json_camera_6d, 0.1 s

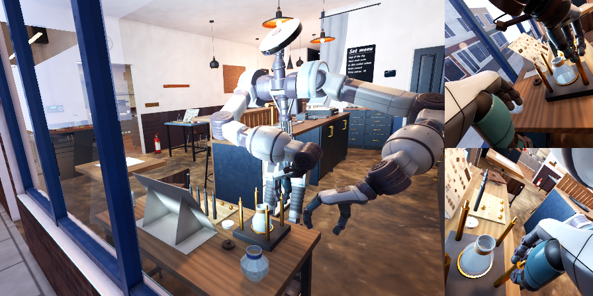R 263 221 1024, 4 97 26, -40 -22 89, 8, tips 21 43 154, 34 73 155, 9 71 155. L 338 260 786, -20 94 27, 96 25 -14, 68, tips 21 -14 153, 34 -102 155, 9 -102 154. Base. Camera 1338, -6 -97 -22
{"right": {"position": [0.263, 0.221, 1.024], "rotation": [-0.915, 0.136, -0.380, -0.403, -0.222, 0.888], "gripper": 0.008, "thumb": [0.021, 0.043, 0.154], "index": [0.034, 0.073, 0.155], "middle": [0.009, 0.071, 0.155]}, "left": {"position": [0.338, 0.260, 0.786], "rotation": [0.198, -0.231, 0.953, 0.959, 0.245, -0.140], "gripper": 0.068, "thumb": [0.021, -0.014, 0.153], "index": [0.034, -0.102, 0.155], "middle": [0.009, -0.102, 0.154]}, "base": [0.000, 0.000, 0.000]}

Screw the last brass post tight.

{"right": {"position": [0.263, 0.222, 1.024], "rotation": [-0.915, 0.137, -0.380, -0.402, -0.222, 0.888], "gripper": 0.000, "thumb": [0.024, 0.073, 0.142], "index": [0.032, 0.060, 0.149], "middle": [0.008, 0.059, 0.148]}, "left": {"position": [0.338, 0.260, 0.786], "rotation": [0.198, -0.231, 0.953, 0.959, 0.245, -0.140], "gripper": 0.068, "thumb": [0.021, -0.014, 0.153], "index": [0.034, -0.102, 0.155], "middle": [0.009, -0.102, 0.154]}, "base": [0.000, 0.000, 0.000]}
